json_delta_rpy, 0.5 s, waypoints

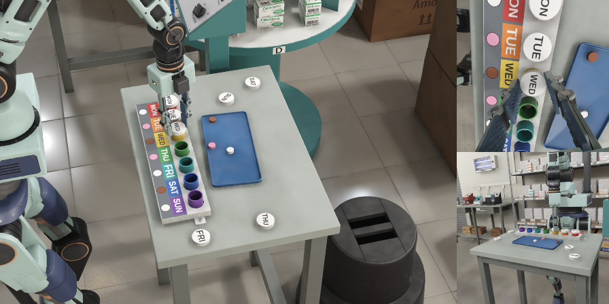R 414 52 63, 1 -1 -100, 92 38 1, 39. Camera 226 -1313 1329, 16 69 -71, 97 -24 -1

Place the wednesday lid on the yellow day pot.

{"arm": {"position": {"x": -2.1, "y": -0.3, "z": -7.0}, "rotation": {"roll": 0.1, "pitch": 1.2, "yaw": 0.0}, "grip": 0.22}}
